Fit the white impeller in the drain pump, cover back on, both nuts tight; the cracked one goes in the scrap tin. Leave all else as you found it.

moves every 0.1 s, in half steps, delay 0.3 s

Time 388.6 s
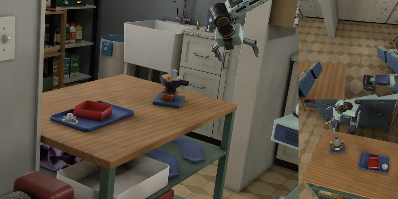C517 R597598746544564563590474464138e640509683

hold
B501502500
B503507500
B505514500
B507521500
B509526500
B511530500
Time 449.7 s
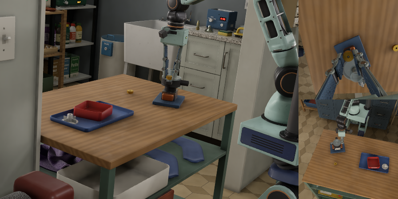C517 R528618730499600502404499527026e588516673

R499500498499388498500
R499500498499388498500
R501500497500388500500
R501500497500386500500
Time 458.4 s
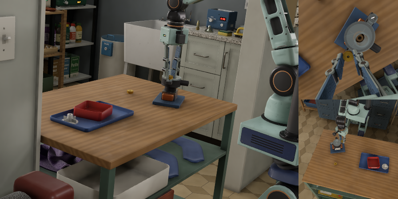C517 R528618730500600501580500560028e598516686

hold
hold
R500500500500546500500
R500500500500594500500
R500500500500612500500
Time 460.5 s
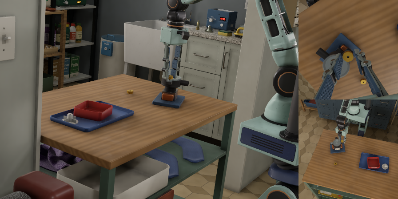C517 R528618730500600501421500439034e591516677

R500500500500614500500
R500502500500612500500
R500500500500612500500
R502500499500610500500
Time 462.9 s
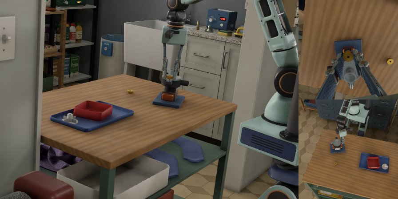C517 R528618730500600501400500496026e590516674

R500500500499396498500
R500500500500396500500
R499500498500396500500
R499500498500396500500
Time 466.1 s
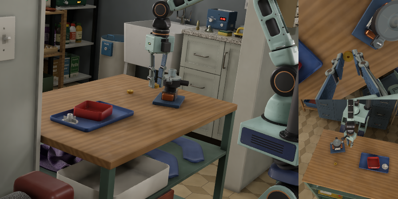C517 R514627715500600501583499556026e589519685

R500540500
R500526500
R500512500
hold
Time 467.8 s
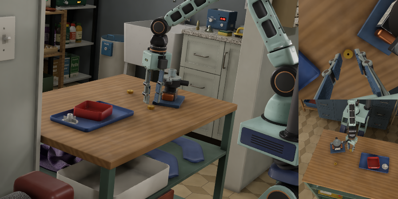C517 R512637714496600506583500555042e585521685

R541426560526504515500
R549444572526504515500
R553464579523504513500
R555480579523504513500
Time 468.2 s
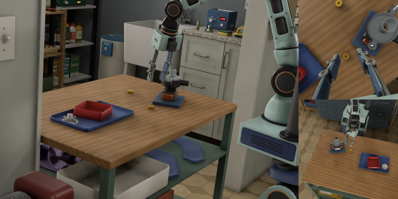C517 R516616719485596525585499553048e601512674

R546496565519504513500
R528508539513502508500
R514512523508502504500
hold
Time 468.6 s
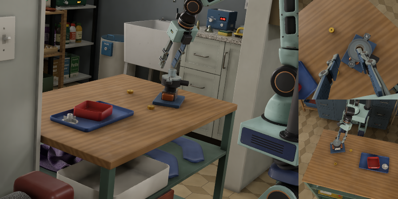C517 R528607736476588542586500550048e614508668

hold
hold
R500512500
R503522501
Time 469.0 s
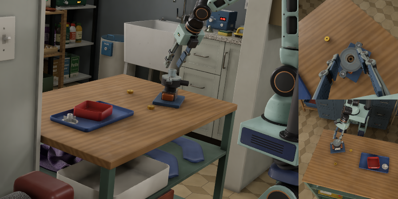C517 R532609742473584547587501549048e616508667

R501528502502500499500
R500528500
R500526500
R500522500
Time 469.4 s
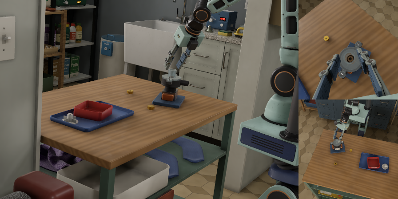C517 R532611742473584547587500549048e615508668

R500514500
hold
hold
R499500498500500500474
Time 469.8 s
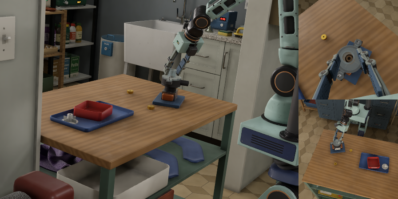C517 R532616742473583548587500549048e612509670

hold
hold
hold
hold
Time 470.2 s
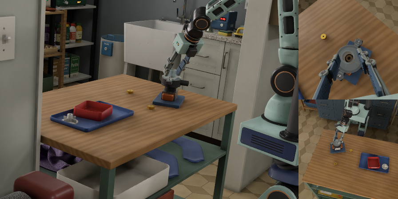C517 R532617742473583548587500549045e612509670

hold
hold
hold
R500488500
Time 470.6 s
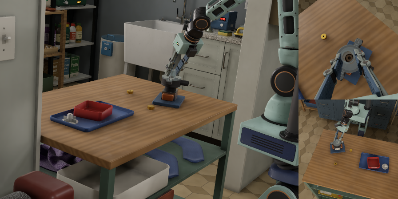C517 R532617742473583548587500549032e612509670

R500476500
R500468500
R498464501
R485460499
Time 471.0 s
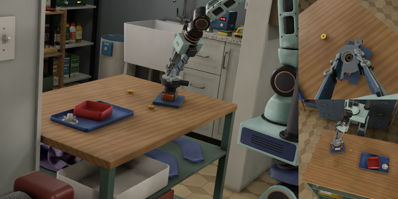C517 R532617742473583548587500549032e613509670

R467460496500498500500
R432476493500496500500
R406498489500496500500
R397526487500496500500
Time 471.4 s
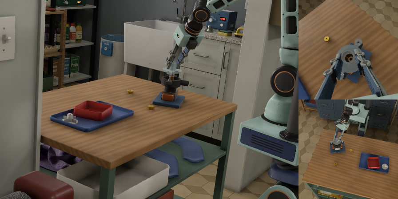C517 R531609741473583548587500549032e615508668

R403548487501496502500
R421572490501496502500
R443590491501494502500
R467602496e431532508
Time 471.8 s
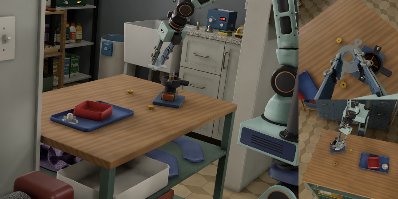C517 R513608739473584547586499551032e604511673

R489604499501496502500
R499588498501496502500
R504570499501496502500
R502548499
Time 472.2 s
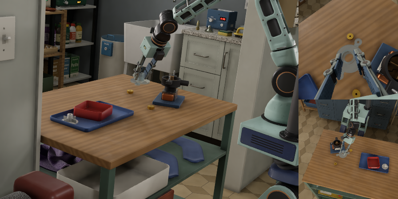C517 R500626738471584546584500554032e587518678

R502528499
R502514499
hold
hold
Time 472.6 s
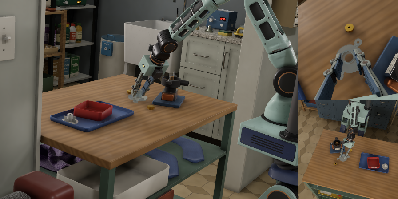C517 R499642737469583546583500556032e578523678

R500502500500500500516
hold
hold
hold
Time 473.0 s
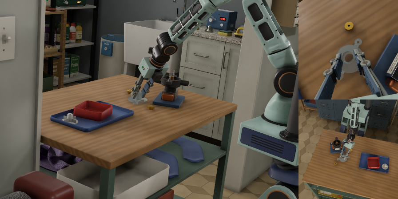C517 R499643737469583546583500556032e577524677

R500498500
R500488500
R500472500
R500452500
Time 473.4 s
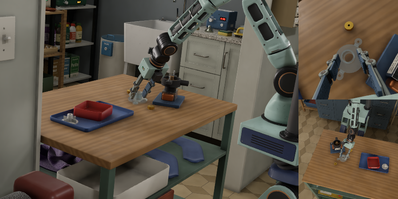C517 R499643737469583546583500556048e577524677

R503436501500502500485
R506420500499504498500
R513408502499504498500
R533410506500504500500
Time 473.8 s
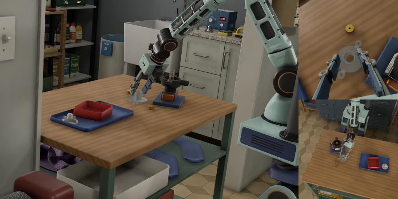C517 R499638737469583546583500556048e581521678

R559424508498504501500
R582450511498506501500
R593474514
R593496514499504498500
